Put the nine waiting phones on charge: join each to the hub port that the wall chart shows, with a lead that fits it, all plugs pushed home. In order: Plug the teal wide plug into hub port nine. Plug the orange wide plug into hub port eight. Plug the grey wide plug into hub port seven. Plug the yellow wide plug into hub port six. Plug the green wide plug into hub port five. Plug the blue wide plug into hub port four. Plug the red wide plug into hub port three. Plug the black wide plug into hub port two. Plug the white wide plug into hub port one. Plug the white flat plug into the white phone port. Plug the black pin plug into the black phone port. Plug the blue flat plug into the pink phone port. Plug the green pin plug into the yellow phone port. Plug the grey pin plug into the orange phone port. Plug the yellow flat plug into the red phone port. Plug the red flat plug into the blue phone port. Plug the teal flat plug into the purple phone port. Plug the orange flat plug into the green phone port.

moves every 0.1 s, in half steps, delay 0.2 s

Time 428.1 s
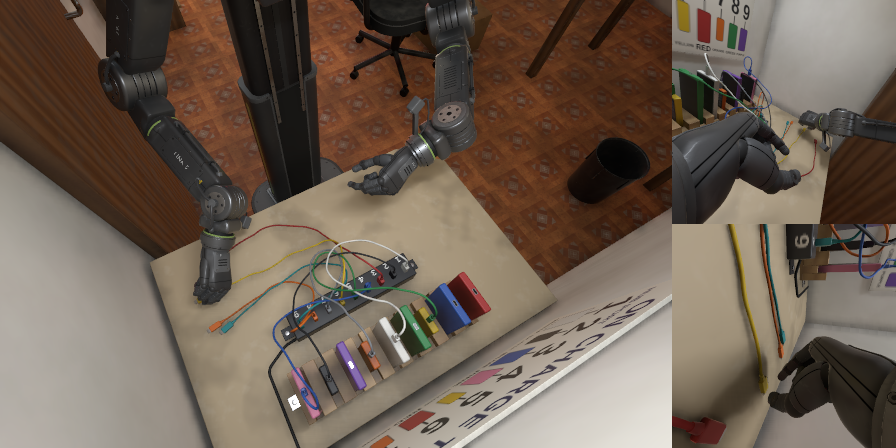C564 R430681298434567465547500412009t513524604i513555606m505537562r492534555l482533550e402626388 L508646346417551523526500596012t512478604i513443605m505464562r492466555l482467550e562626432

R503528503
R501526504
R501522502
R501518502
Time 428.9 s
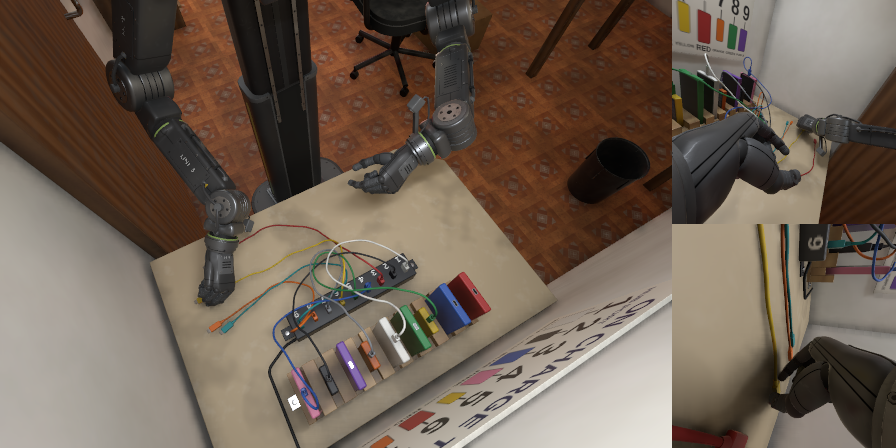C564 R431686298434566464547498412009t512524604i512554606m505537562r492534555l482533550e405628388 L508646346417551523527500596012t512478604i513443605m505464562r492466555l482467550e562626432

Rt501506500i501492500
Rt502507499i502491499
Rt502507500i502490499
R495528504508500500500i502490498
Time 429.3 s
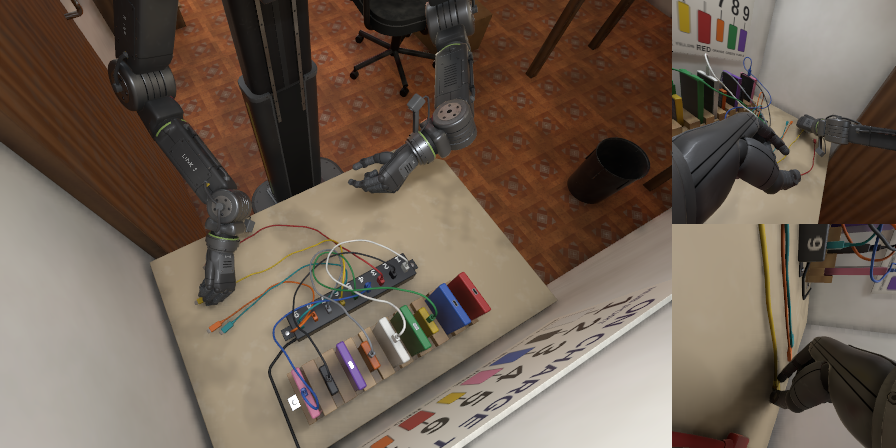C564 R431686298434565463547497412004t511528605i512552607m505537562r492534555l482533550e405628388 L508646347417551523527500596012t512478604i513443605m505464562r492466555l482467550e562626431

Rt502508497i503486495l500500499
Rt503515494i504478492m500500497r500500498l500500498
Rt504520490i506472487l501500498
Rr500500497l501500498
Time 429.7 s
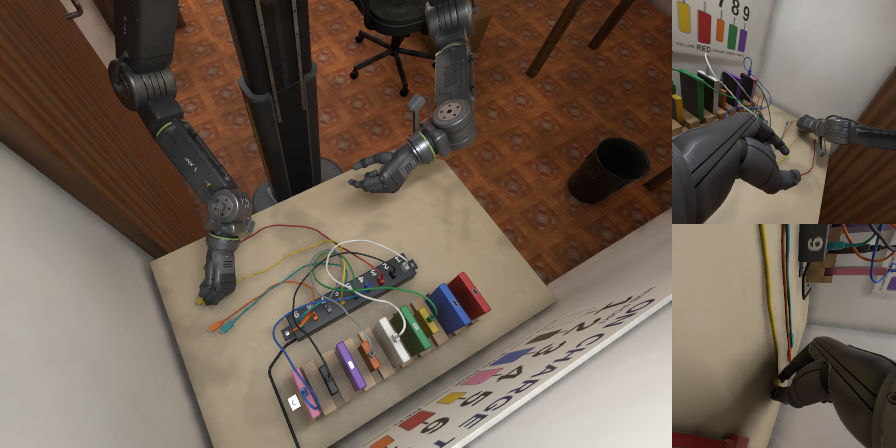C564 R431686298434565463547497412000t511531605i512552607m505537562r492534555l482533550e405628388 L508646347417551523526500596012t512478604i513443605m505464562r492466555l482467550e562626431

Rt503519492i506471488m500500497l501500498
R495526504r500500498
R495518504m500500497r500500498l500500498
R497508503
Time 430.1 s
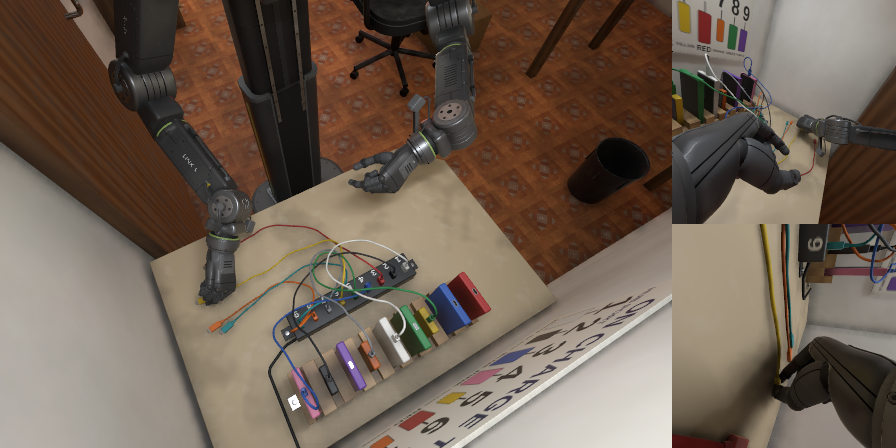C564 R431686298434565462547497412000t512533604i512551607m505537558r492533552l483533547e405628388 L508646347417551523526500596012t512478604i513443605m505464562r492466555l482467550e562626431

R497500503m500500498r500500498l500500498
R497492503
R497478503m500500498r500500498l500501498
R497468505
